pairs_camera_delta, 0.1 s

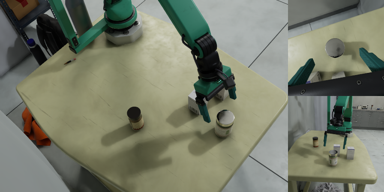R 233 32 944, 33 76 56, -74 58 -34, 110. Camera 1652, -12 -55 -83

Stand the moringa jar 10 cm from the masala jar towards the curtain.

position x=+10 y=+20 z=+15 rotation rx=+0.0 ry=-0.1 rz=+0.1
